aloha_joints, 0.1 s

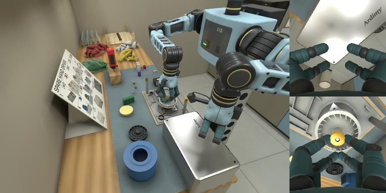R joints 83 -2 -89 86 -102 87 142, 405 116 958, 8 6 -99, -58 82 0, 20, tips 19 -18 130, 19 18 131, -19 7 127, -19 -4 126. L joints 120 91 -110 115 -86 99 -114, 382 414 1043, 0 -1 -100, -74 -67 0, 28, tips 19 22 110, 19 -22 109, -19 -22 109, -19 22 109. Torso joints 724. Base. Camera 655 659 1440, -20 -76 -62, -96 28 -3
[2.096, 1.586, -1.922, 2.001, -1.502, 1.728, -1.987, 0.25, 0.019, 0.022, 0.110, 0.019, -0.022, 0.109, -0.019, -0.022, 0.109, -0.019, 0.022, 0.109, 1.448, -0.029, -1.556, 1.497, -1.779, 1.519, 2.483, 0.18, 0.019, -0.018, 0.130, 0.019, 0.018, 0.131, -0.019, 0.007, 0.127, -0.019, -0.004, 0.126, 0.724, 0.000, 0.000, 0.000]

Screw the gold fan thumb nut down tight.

[2.096, 1.586, -1.922, 2.000, -1.502, 1.728, -1.987, 0.25, 0.019, 0.023, 0.109, 0.019, -0.023, 0.109, -0.019, -0.022, 0.108, -0.019, 0.022, 0.108, 1.448, -0.031, -1.554, 1.492, -1.779, 1.520, 2.493, 0.04, 0.019, -0.003, 0.124, 0.017, -0.007, 0.119, -0.019, -0.003, 0.121, -0.019, 0.006, 0.120, 0.724, 0.000, 0.000, 0.000]
